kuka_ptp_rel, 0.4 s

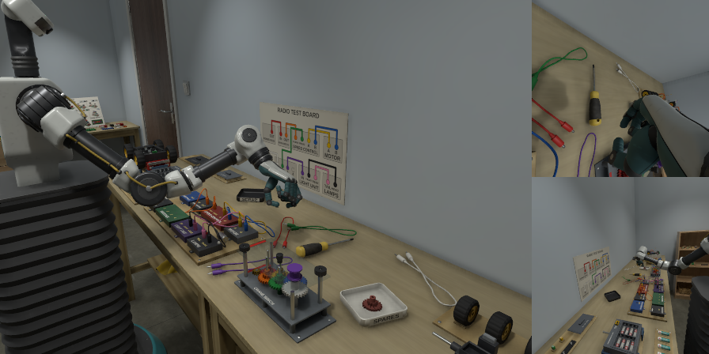R joints 38 26 74 -15 -89 23, 520 -545 135, -27 -27 -93, 71 -71 0, 8, tips 18 30 106, 18 63 108, 6 43 74, -10 40 66, -22 39 59. Torso joints 341. Base. Camera -43 -1287 533, 54 78 -31, 82 -57 -3

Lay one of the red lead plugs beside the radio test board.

PTP_REL {A1 -3.38, A2 -1.79, A3 -6.94, A4 -1.75, A5 9.06, A6 4.69}
GRIP(8.3)
